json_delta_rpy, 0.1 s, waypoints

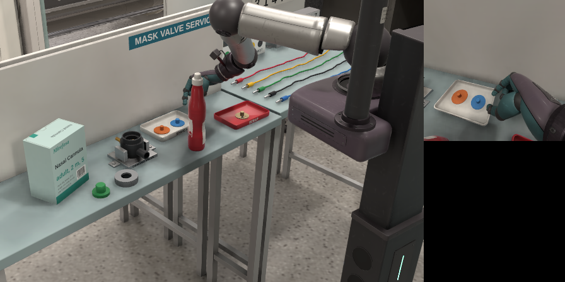R 619 137 959, -8 55 -83, 99 15 0, 12, tips 15 28 124, 15 66 126, 6 43 74, -10 40 66, -21 39 59. Base. Camera -786 1077 1784, 70 -51 -50, -58 -81 3

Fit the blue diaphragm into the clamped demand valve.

{"arm": {"position": {"x": 2.8, "y": 5.8, "z": 0.5}, "rotation": {"roll": 0.0, "pitch": 0.0, "yaw": 1.5}, "grip": 0.13, "thumb": {"thumb_x": -0.3, "thumb_y": -0.5, "thumb_z": 0.0}, "index": {"index_x": -0.3, "index_y": 0.5, "index_z": -0.1}, "middle": {"middle_x": -0.1, "middle_y": -0.4, "middle_z": -0.8}, "ring": {"ring_x": -0.1, "ring_y": 0.9, "ring_z": -0.7}, "little": {"little_x": 0.3, "little_y": 0.0, "little_z": 0.0}}, "base": {"forward": 0.0, "left": -0.1, "turn_left": 0.0}}
